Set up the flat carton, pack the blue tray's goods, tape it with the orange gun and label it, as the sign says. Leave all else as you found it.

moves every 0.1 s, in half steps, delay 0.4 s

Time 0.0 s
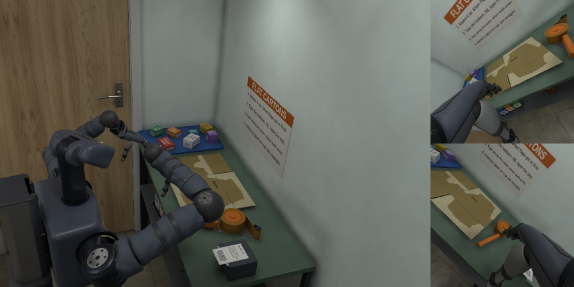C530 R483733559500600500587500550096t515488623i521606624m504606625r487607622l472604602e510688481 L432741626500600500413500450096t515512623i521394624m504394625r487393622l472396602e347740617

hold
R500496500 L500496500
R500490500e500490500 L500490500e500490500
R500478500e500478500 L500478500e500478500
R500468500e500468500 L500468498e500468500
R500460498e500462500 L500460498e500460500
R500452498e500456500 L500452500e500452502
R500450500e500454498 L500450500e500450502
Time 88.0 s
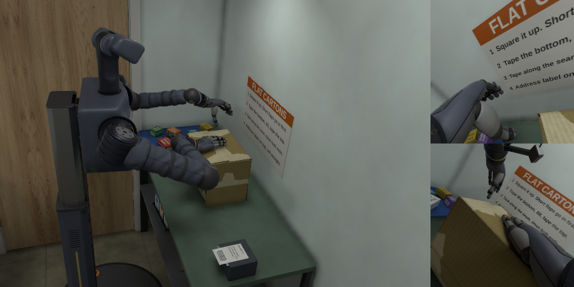C530 R510745645533590529567456560030t556604574i527644597m505654601r483645598l460623585e509703541 L527726703543590506433536435081t515501624i521405625m504405625r488404621l473405607e414712702

Rr497499499 L413554480492472500500
Rm497493507r497500498 L411550474494474503500e436522453
Rt500500501r498498499 L411548471495474505500e436516455
Rr499501497 L410546467493476507500e440512453
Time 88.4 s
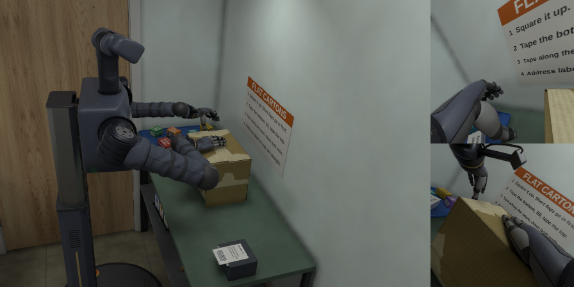C530 R510745645533590530566456560030t556604575i527643597m505653602r483645598l460623585e509703541 L513738703551585512454538420081t515501624i521405625m504405625r488404621l473405607e399720694

Rm497492509r500502496 L412544464494478509500e442508452
Rt501499501i498495506r501499502l500500501 L412540464496478511500e444504454
Rt501499501r502499504 L411538462497480515500e448500453
Rt500499502i498494507l500499501 L413536460497480515500e450496453
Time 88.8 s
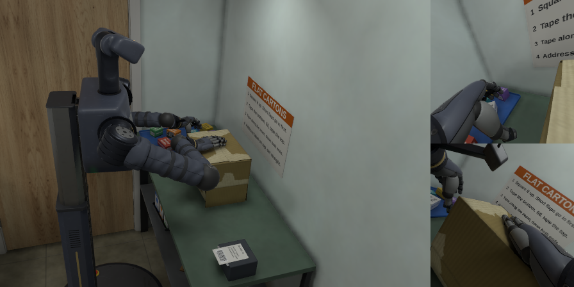C530 R510745645532590530567456560030t556604575i527644596m504654601r480645595l460623585e509704541 L493748698548586517471534411081t515501624i521405625m504405625r488404621l473405607e384725684

Rm497492508r501502499 L412536458497480517500e452494454
Rt501499502r501500501l500500499 L412534458498482519500e452492454
Rt502498501m497492508r501499502l500499500 L412530458498482519500e454488454
Rt500499501m498490510r501498503 L412530456498482521500e457486455
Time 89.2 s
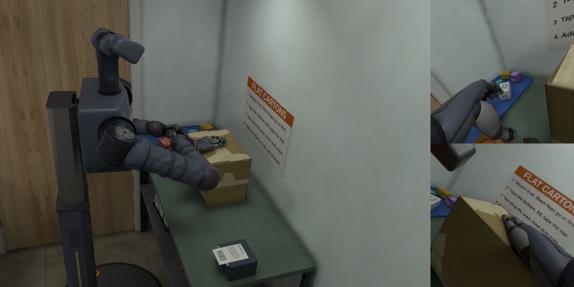C530 R510745645532590530567456560030t556604574i527644596m504655600r481646595l460624584e509704541 L473757691539590522484530406081t515501624i521405625m504405625r488404621l473405607e371726674

Rt497500502l500500501 L412528456498484521500e461484455
Rt495501502i499493507r500499501l500501499 L412526456498484523500e461484455
Rt499500502l500500501 L412526456500484522500e465482456
Rt500499501m497490510r500498502 L427522461500486520500e472484463
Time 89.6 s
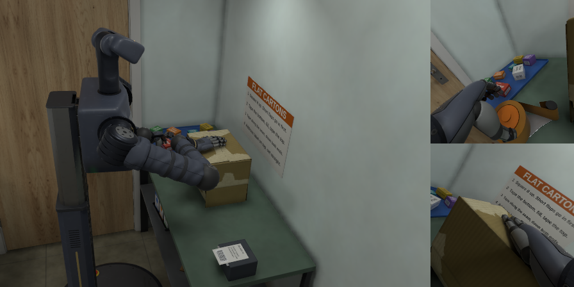C530 R510745645532590530567456560031t556604574i527644596m504654601r482647595l460623584e509703541 L453764682524594524494526404081t515501624i521405625m504405625r488404621l473405607e361724664

Rt499499501 L461512479
Rt497500501m497490510r500497503
Rt500499501l500500499
Rt498500502m497489511
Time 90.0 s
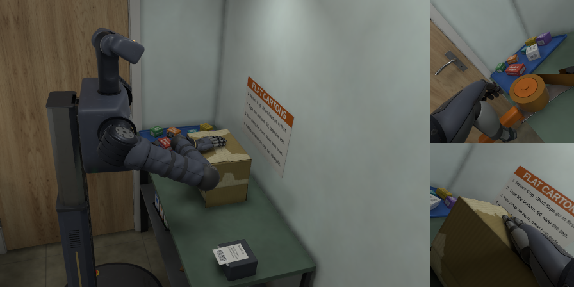C530 R510745645532590530567456560030t555604575i527644596m504654601r482646596l460623584e509704541 L432770672506596526502526403081t515501624i521405625m504405625r488404621l473405607e352720654

Rt500499501l500500499 L504500499
Rt498499501i498494507r500497503l500500501 L504502499t500496500i500504500m500502500r500503500l500503501
Rt501498501l500500501 L504528509t500488500i500512500m500511500r500512500l500511502
Rr500497504 L504560520t500487500i500513500m500512500r500513500l500512502
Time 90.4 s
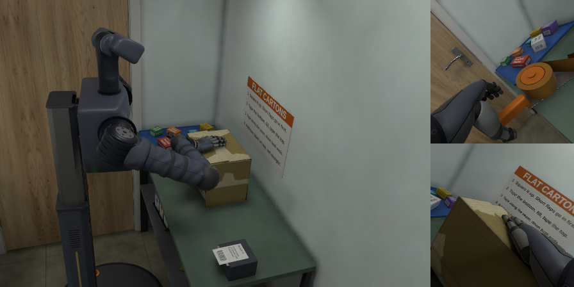C530 R510745645532590530567456560030t556604574i527643597m504654601r482645597l460623585e509703541 L427771669501597526504526403081t515501624i521405625m504405625r488404621l473405607e350718651

Rt502498501l500500499 L503574524t500487500i500512500m500512500r500513500l499507500e512510510
Rt501499501l500501498 L502572520t500495500i500506500m500505500r500505500l499503500e514512509
Rt500499501 L501562518500502500500t500497500m500505500r500504500l500502500e513512506
Rl500501499 L501554518t500497500i500502500m500501500e511512504
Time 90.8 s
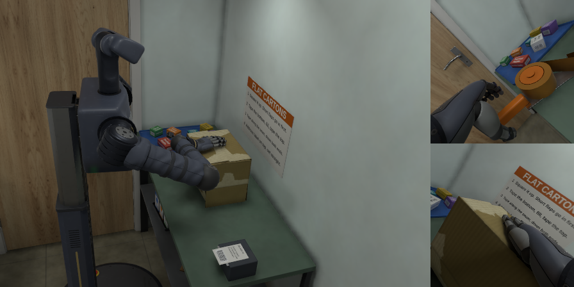C530 R510745645532590530566456560030t555603574i527643597m504653602r482645597l460623585e509703541 L427773670501597525504525403073t515497624i521410625m504408625r488408621l473410609e351719651

L501540518t499500500i500501500m500502500e509508504
Rt500500502i498494506 L501528516t500495500i500503500m500502500e509506504
Ri498494505r501497503l499502497 L502514510t499500500i500500501m500501500e505502505
Ri499495504 Li500499500
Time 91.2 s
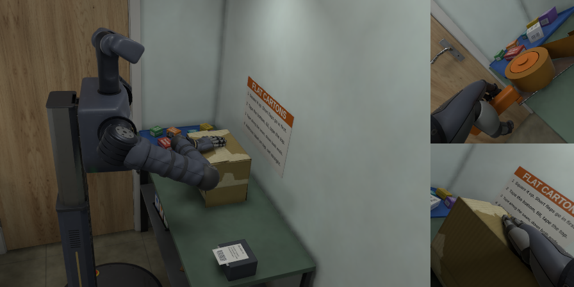C530 R510745645533590530566456560030t555603574i527643598m504653602r482645597l460622586e509703540 L427788675501597526503526403051t515486624i521421625m504419625r488420621l472418609e353721653

Rt499500502i499495505m498490510l500501498 Lt500502500i500499500
Rt500500501i499494506 L502500500t500501500
Ri499495505l500501499
Rt500499501i498494506l500501499
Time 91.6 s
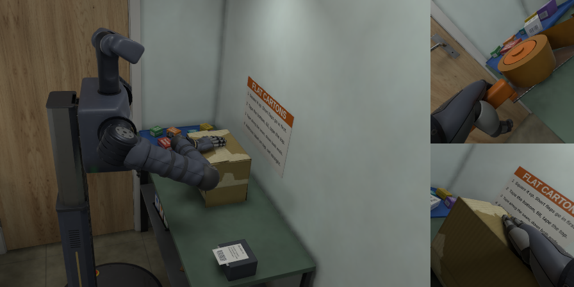C530 R510745645533590530566456560029t555603574i527643598m504653602r482645598l460623585e509704541 L427795678501597526503526403046t515483624i521423625m504422625r488421621l473419609e355723654

Rt502499501m497490510r500497503l499501498
Rt501499501l499502498
L504500499
Rr500497504
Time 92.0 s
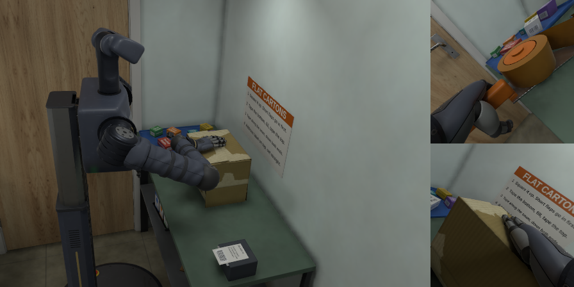C530 R510745645532590530566456560029t556604574i527643597m505653602r483645597l460623586e509703541 L427795678501597526503525403048t515485624i521422625m504421625r488421621l473419609e355723654

Ri498494507l500499500
Rt500499502l501498502
Ri498494506 Lt498513500i500508500m500508500r499508501l499510500
Ri498495506r500497503 L502502502t498515501i502507501m499507501r498510500l499512501
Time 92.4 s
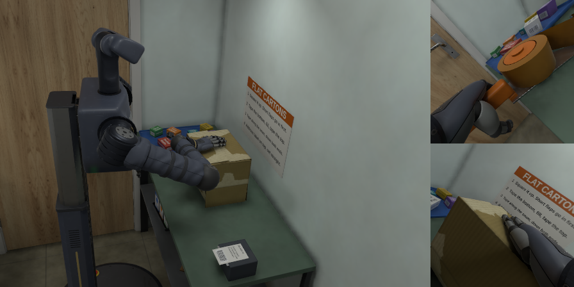C530 R510745645532590530566456560029t556604574i527643597m505653602r483645597l460624584e509703540 L428795678501597526503525403048t515485624i521422625m504421625r488421621l473419609e355723654

Rt502499501i498495505 Lt498514501i502513498m500512497r499512497l499512500
Lt498511500i501513497m500512496r500512497l500512499
Rt501499501i498496505 Lt499507499i500513497m501512496r501512496l501511498
Rt499499502i498495505 Li499512496m501511495r501511495l503511498
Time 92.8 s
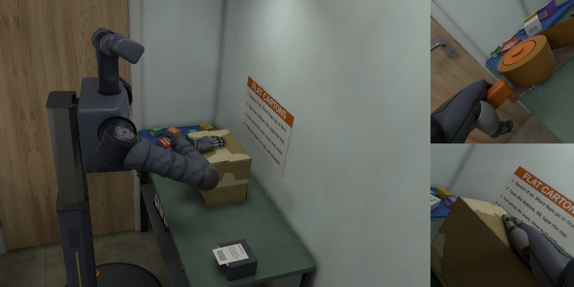C530 R510745645533590530566456560029t556604574i527643597m504653602r482645598l460623585e509704540 L428795678501597526503525403049t514487624i521423625m504423626r488423622l472421609e355723654

Rt498499502 Li499512495m501511494r501511495l504510497
Rt502498501i498494506 Li498511495m500511494r502511494l504509496
Rt501499501i498495505 Li498511494m500510493r502510494l504509496
Rt500499501 Li498511494m500510493r501510493l503509495
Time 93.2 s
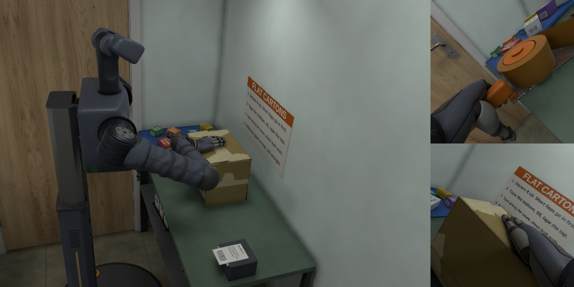C530 R510745645532590530566456560029t556604574i527643597m505653602r482645597l460623585e509704540 L428795678501597526503526403050t512504625i523439623m504438622r487438619l472438609e355723654

Rt500499501r500497504 Li499510493m500509492r501509493l503509495
Li499510493m500509492r501509492l503508494
Ri499496505 Li499507494m500508492r503508492l504508494
Rr500496504 Li500503496m501507491r501508492l503505495
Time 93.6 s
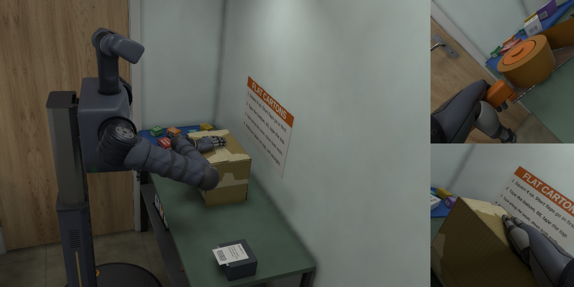C530 R510745645532590530566456560030t556604574i527643597m504653602r482645597l460623585e509703540 L428795678501597526503526403038t512505624i521453617m505451615r489452612l476450605e355723654

Li500502496m500507491r501507491l504507493
Ri499496504 Li500502496m500506491r500507491l504506493
Rr500497503 Li499502496m500506491r500506491l504506493
Rt500500502i499497503 Li499502496m500505491r501505491l504505492
